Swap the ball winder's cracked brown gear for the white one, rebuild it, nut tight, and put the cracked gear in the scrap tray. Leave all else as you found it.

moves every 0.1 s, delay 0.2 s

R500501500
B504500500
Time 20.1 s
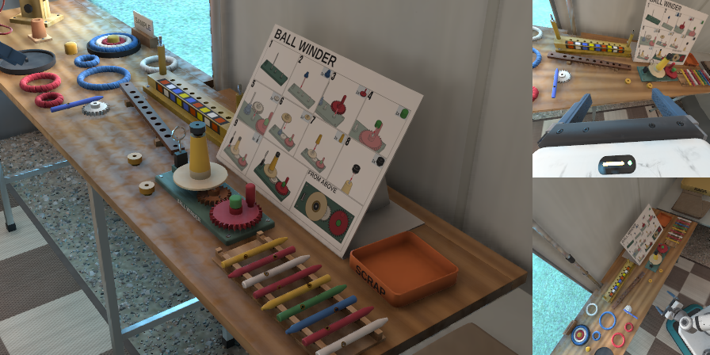C531 R379633577579559515541467415110e308549495

B514500500
B526500500
B536500500
B542500501
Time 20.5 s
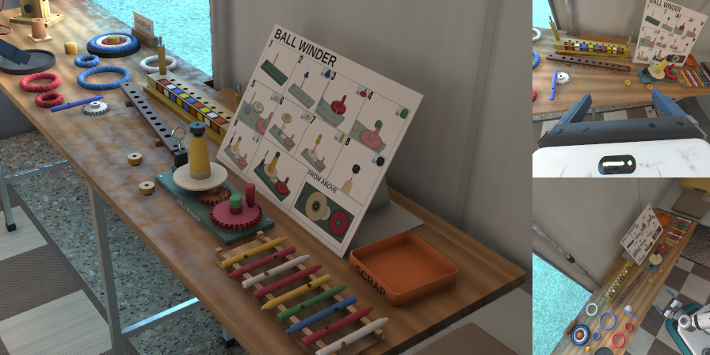C531 R385633578579559515541467415110e314549495

B543500501
B538500501
B529500501
B517500501
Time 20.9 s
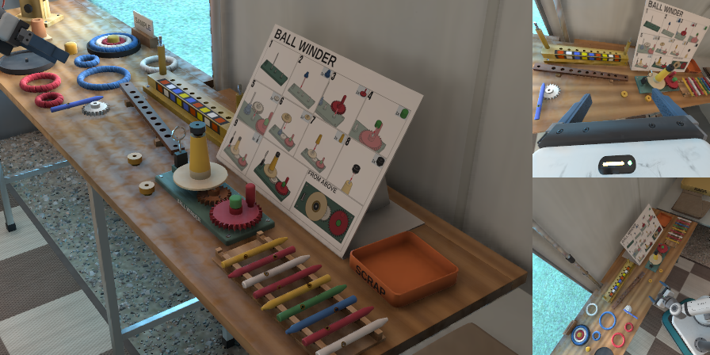C531 R403633580579559515541467415110e331549497

hold
hold
hold
hold
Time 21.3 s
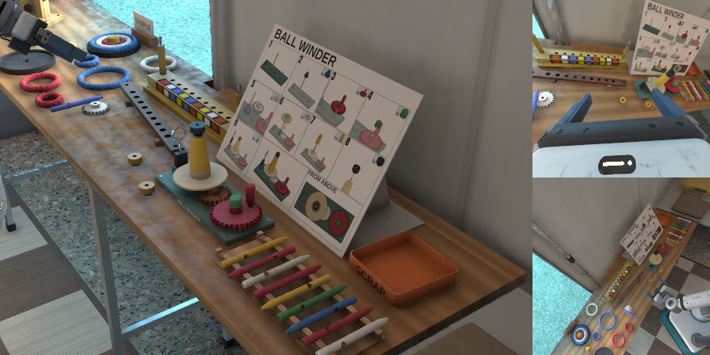C531 R406633581579559515541467415110e335549498

hold
R501501499 B500500500
R506500497501501501500
R512498494504503502495
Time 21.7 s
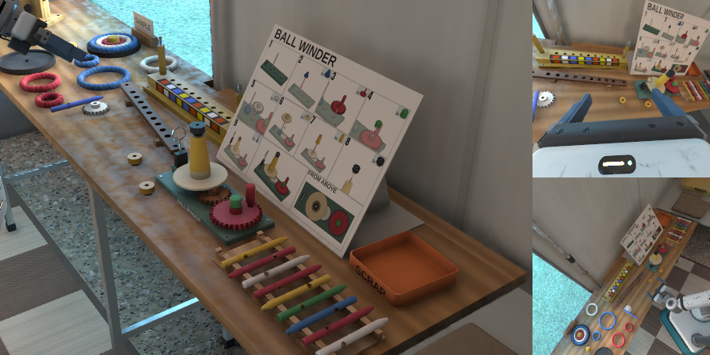C531 R407633581579559515541467415110e335549498

R519497489513511507500
R524497485521519512490
R524497485525524515500
R520497486527527515495
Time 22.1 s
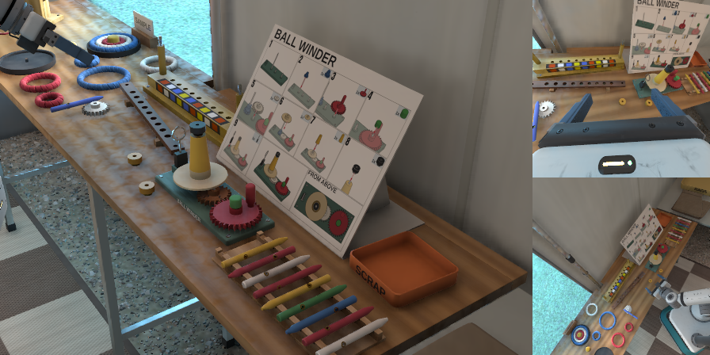C531 R414632576575564514529486405100e331549497

R518498488527529515500
R519498488525530516495
R519498488524531516500
R519498488523532515495
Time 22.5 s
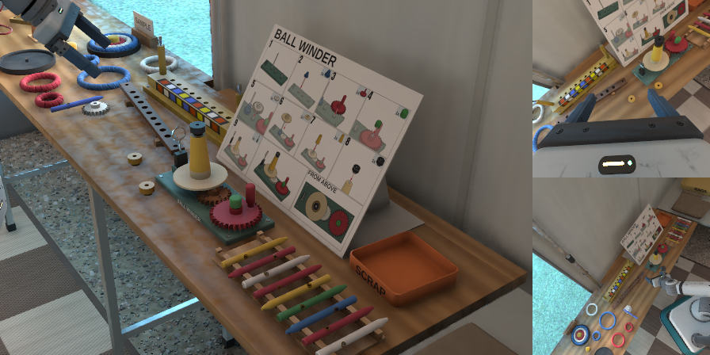C531 R423630571565575512486527405090e327549501

R518499488521533515500
R518499489520534515495
R518498489519535514500
R519498488517536514495
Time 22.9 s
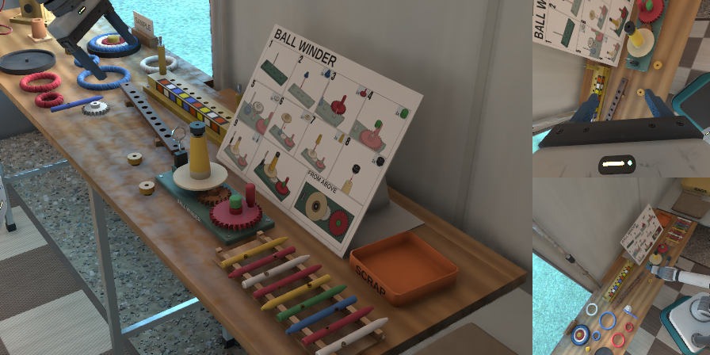C531 R431628565552585510438546437080e330548508

R519498488516537514500
R519498488514537514495
R519498487513538513500
R519498488511538513495
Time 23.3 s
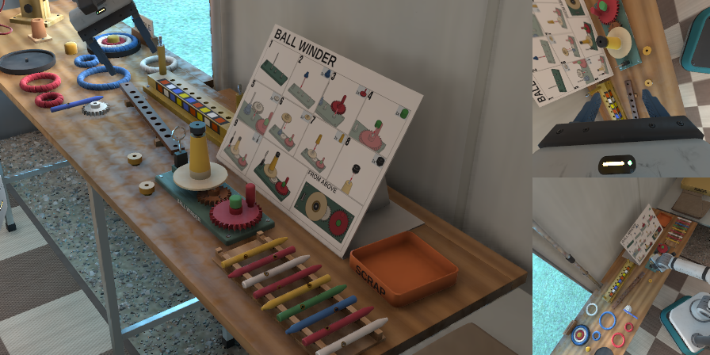C531 R440627560539592507408539492070e338547515

R519498488510539512500
R519498488508540512495
R519499487507540512500
R520499488505540512495
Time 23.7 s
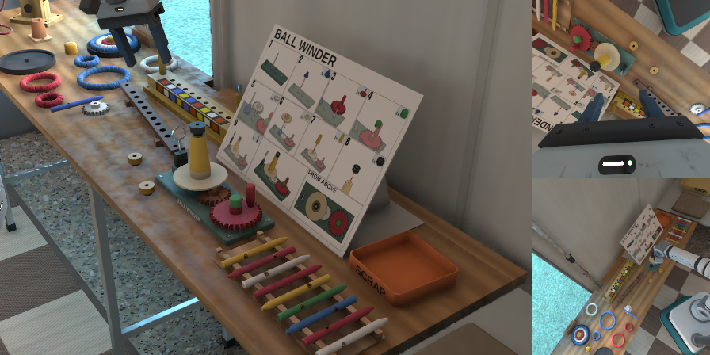C531 R448626554524597504415519550060e349547520

R519499488504540511500
R520499487502540511495
R523500485501539510500
R525502485499535509500
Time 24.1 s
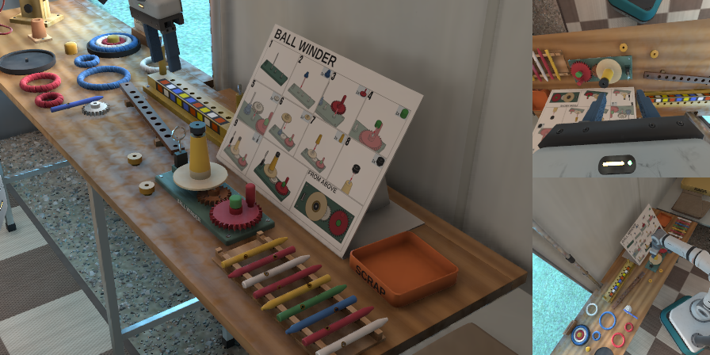C531 R456625549509600502457502590050e363549523

R521503487499523506500
R515503491500510502500
R508502495500503500500
hold
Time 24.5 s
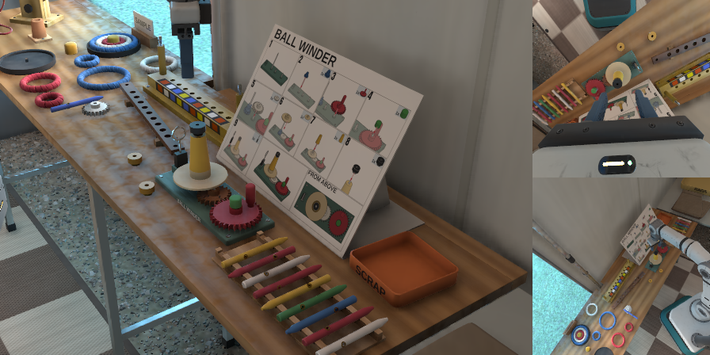C531 R465625543500600500491500600050e375553524

hold
hold
hold
hold
hold
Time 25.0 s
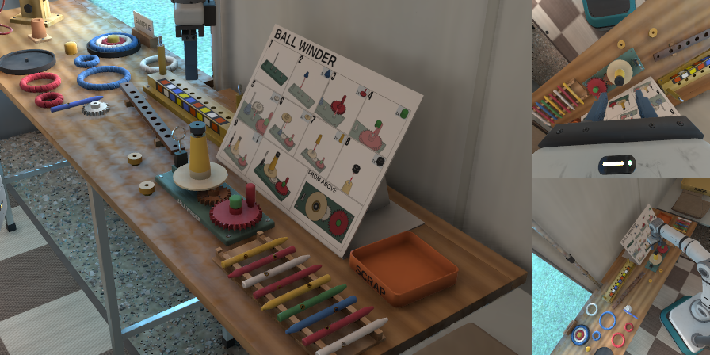C531 R466626543500600500492500600050e376553524

R499502500
hold
R500501500
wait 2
R500503500
R500510500e500508500
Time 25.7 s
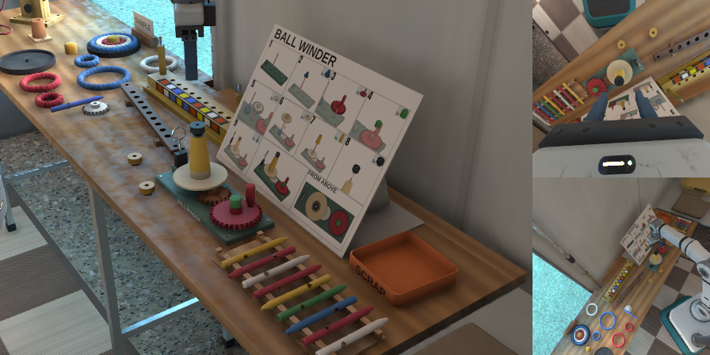C531 R466626543500600500492500600050e376553524

R500518500e500517500
R500525500e500522500
R500526500e500522500
R499525500e500521500
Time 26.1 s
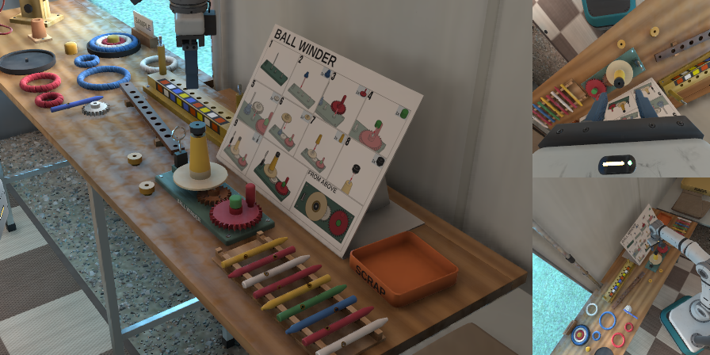C531 R466632543500600500492500600050e376559524

R499522500e499521500
R500520500e499521500
R500516500e499521500
hold
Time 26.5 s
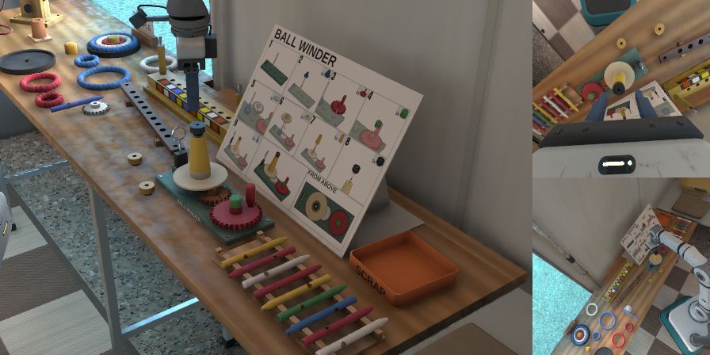C531 R466642543500600500492500600050e376568524

hold
hold
hold
hold
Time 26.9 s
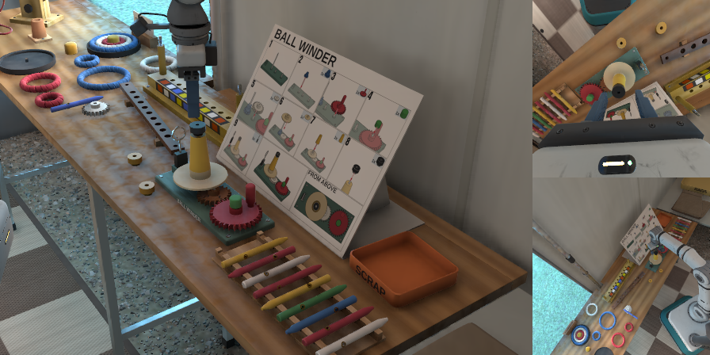C531 R466644543500600500492500600050e376571524

R501505499500504500497
R502509498500509500500
R503513497500514500500
R503514497500516500495
R502514498500514500500
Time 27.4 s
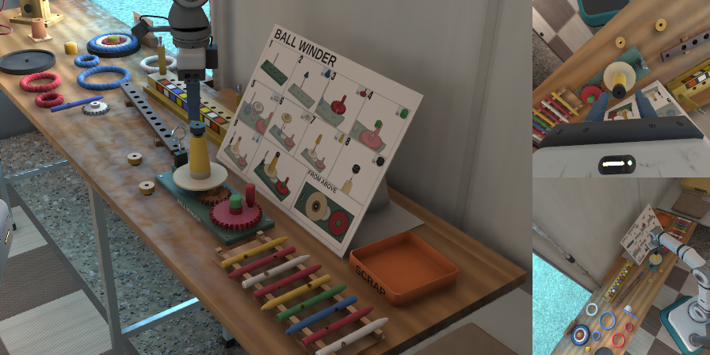C531 R466646542500600500501500600047e377572524

R501514498499511500500
R500513499
R500511500500502500500
R500506500
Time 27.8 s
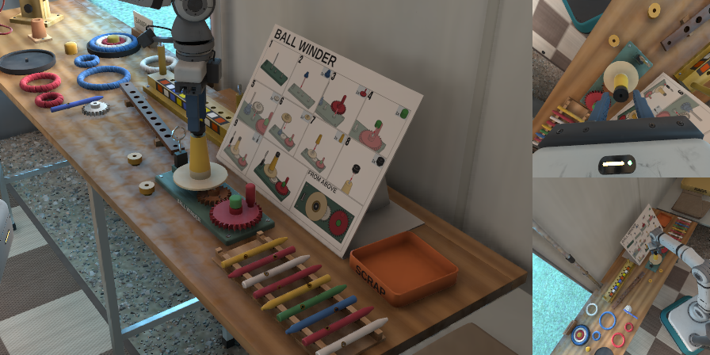C531 R467652541500600500520500598042e378572524

hold
R500501500
R500501500500500500478
hold
hold
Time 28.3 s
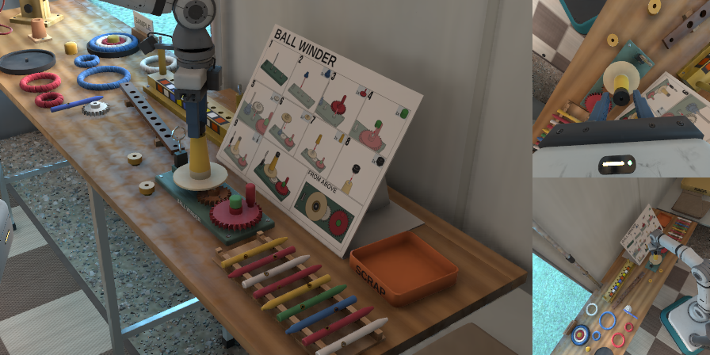C531 R467654541500600500520500598042e379572524

hold
hold
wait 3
R500501500500477500500
R500501500501454500500
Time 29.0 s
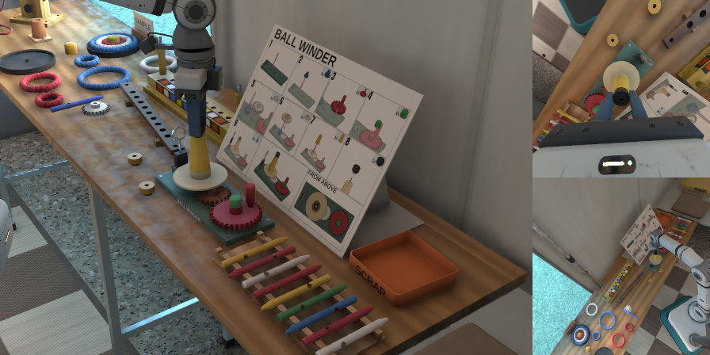C531 R467654541500600500520500598029e379572524

R500501500501444500500
R500501500501443500500
R499501500502443500500
R499501500502444500500
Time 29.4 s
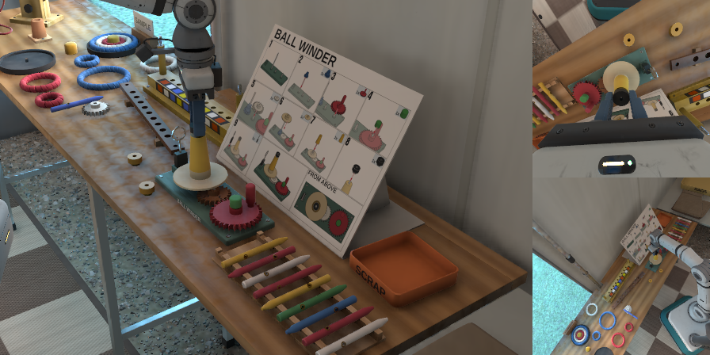C531 R467653541500600499459501591029e379572525

R499501500502444501500
R499501500502444501500
R499501500502445501500
R499501500502445501500
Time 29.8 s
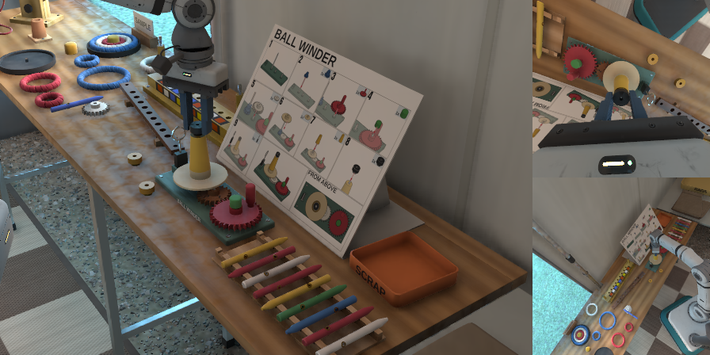C531 R467653541501600499405501531029e378572525

R499501500502444501500
R499501500501444502500
R499501500501444502500
R499501500501444501500
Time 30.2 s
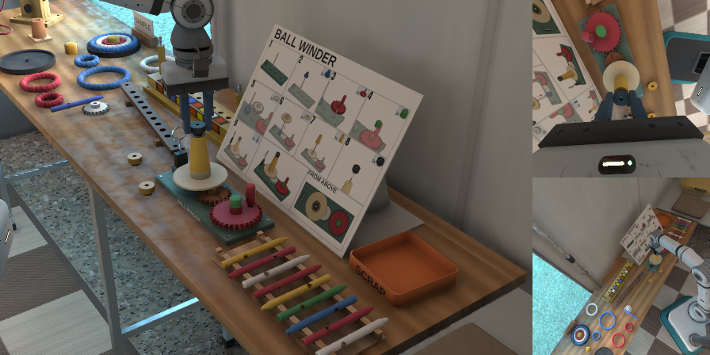C531 R467653541501600500413501451029e378572524

R499501499501444501500
R499501499501448501500
R499501499500467501500
hold
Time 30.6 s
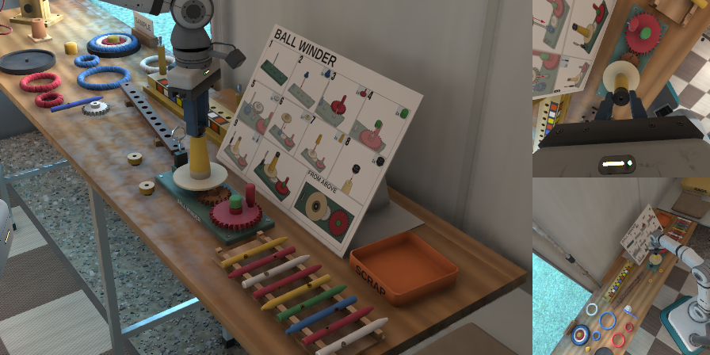C531 R467653541501600500476500403029e378572524

hold
hold
R499501499500500501510
hold
hold
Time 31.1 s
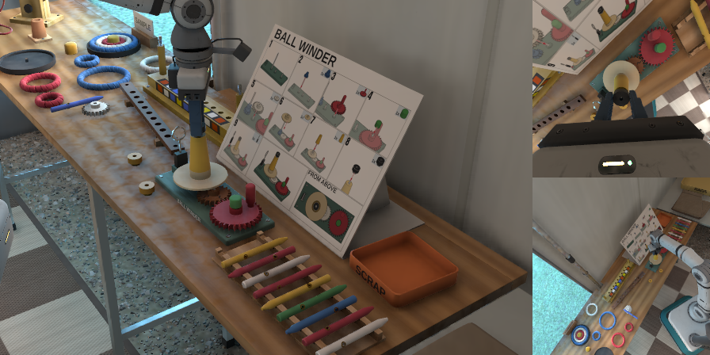C531 R467653541501600500495500400029e378572524

R500501500500501501500
R500501500500513501500
R500501500500534500500
R500501500499550500500
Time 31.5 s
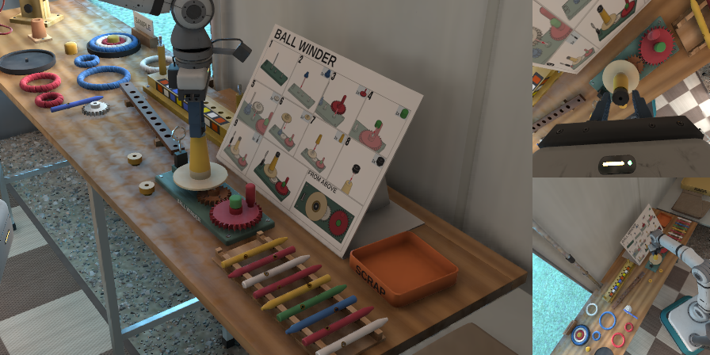C531 R467653541500600500493500400039e378572524

R500501500499555500500
R501501500499556500500
R500501500499556500500
R500501500499555500500
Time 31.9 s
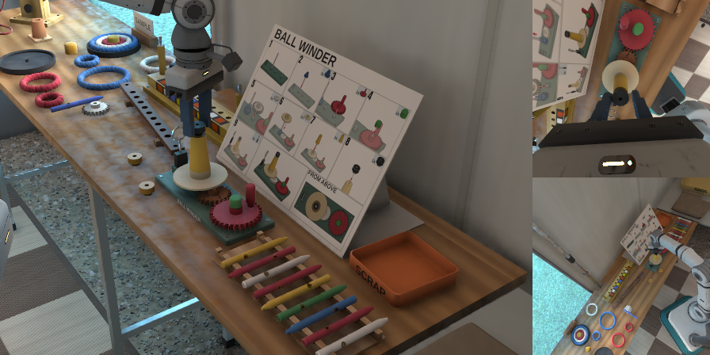C531 R467653541500600500429500429039e378572524

R500501500500555500500
R500501500500556500500
R500501500499556501500
R500501500499556501500
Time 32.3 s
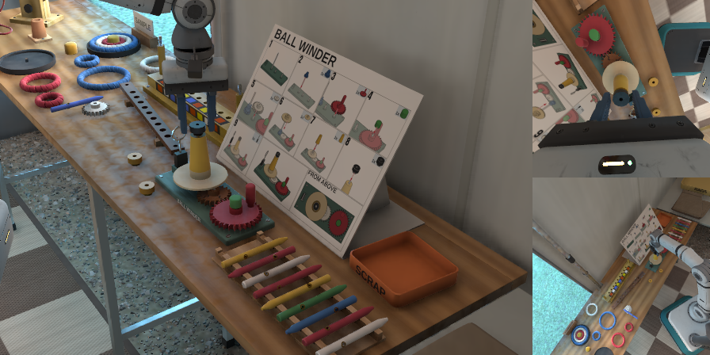C531 R467653541501600500400501504039e378572524

R500501500499556500500
R499500500499555500500
R500501500499555500500
R500501500499556500500
